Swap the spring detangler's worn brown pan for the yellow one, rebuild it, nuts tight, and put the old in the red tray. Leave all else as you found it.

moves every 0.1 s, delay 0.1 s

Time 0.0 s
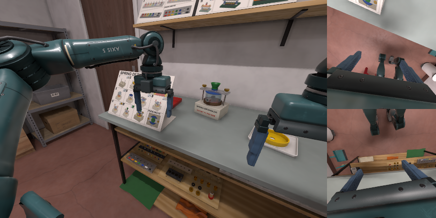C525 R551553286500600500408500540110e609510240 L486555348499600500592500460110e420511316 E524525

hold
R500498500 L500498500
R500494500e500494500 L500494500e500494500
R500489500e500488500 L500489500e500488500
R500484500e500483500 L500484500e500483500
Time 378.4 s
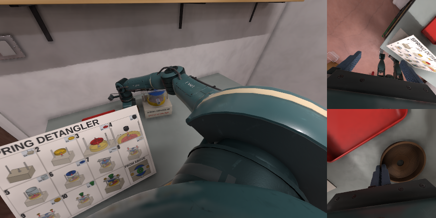C541 R446641383500600500477500597004e506558348 L376547250500600499563500578110e390504177 E449541

R499499500e492486500
Re493486499
Re491487499
Re489486498
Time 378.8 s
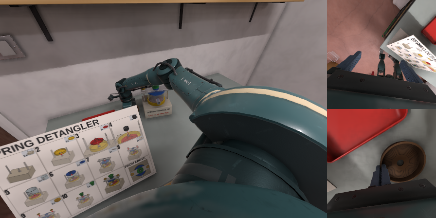C541 R446641383500600500477500597004e503552348 L376547250500600499563500578110e390504177 E449541

Re491489498
R499499500
hold
hold
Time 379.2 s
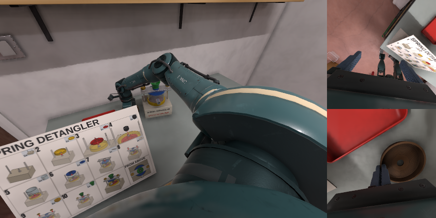C541 R446641383500600500477500597004e499547347 L376547250500600499563500578110e390504177 E449541

R500487500
R500474499e512489505 Le500500500
R495464493500499500500e515488506
R489462487500497500500e509488504
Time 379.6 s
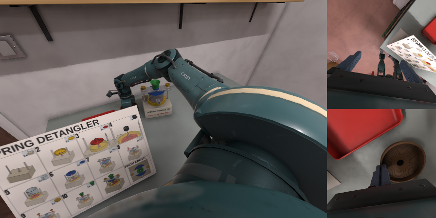C541 R445633383500600500477500597004e502545348 L376547250500600499563500578110e390504177 E449541

R484471482500492500500
R481484479500486500500
R475491473500483499500
R470493468500482499500
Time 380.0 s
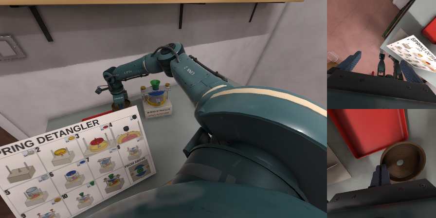C541 R438623375500600500462500593004e503540349 L376547250500600499563500578110e389504177 E449541

R468494465500482500500
R469494466500483501500
R474497471500484500500
R479503476500486500500
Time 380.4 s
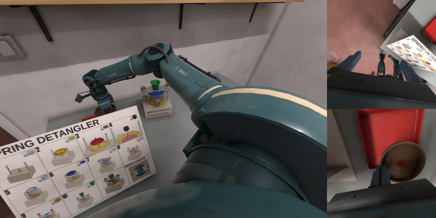C541 R424620360500600500439500579004e494539345 L376547250500600499563500578110e390504177 E449541

R485512484500492500500
R492518492
R497513497
R499504499500500501500
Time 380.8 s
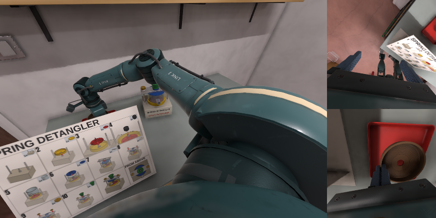C541 R419625354501600500431500573004e487542341 L376547250500600499563500578110e390504177 E449541

R500500500
hold
hold
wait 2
R496510498
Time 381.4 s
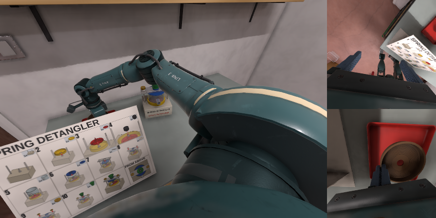C541 R419626354500600500431500573004e487543341 L376547250500600499563500578110e390504177 E449541

R493521496
R495526496
R498524499
R500519501
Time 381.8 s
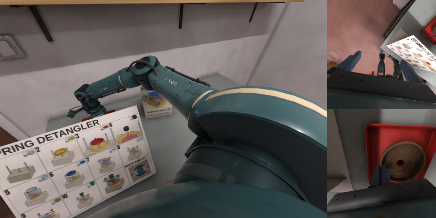C541 R417633352500600500431500573004e484548339 L376547250500600499563500578110e390504177 E449541

R500512501
R499506500
hold
hold
